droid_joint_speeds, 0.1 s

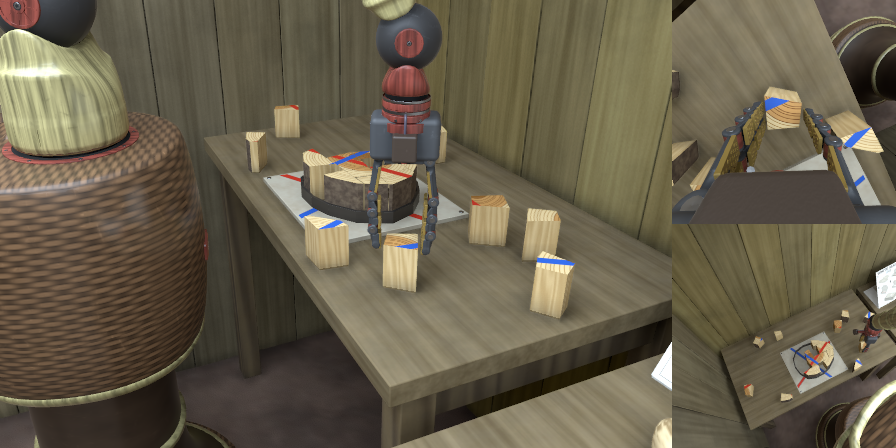R joints 15 12 43 99 0 25 91, 485 -125 78, 0 0 -100, -96 28 0, 55. Torso joints 194. Base. Camera 258 -904 497, 15 88 -44, 98 -17 -1

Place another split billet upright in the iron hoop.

[0.00, 0.00, 0.00, 0.00, 0.00, 0.00, 0.00, 0.68, 0.000, 0.000, 0.000, 0.00]
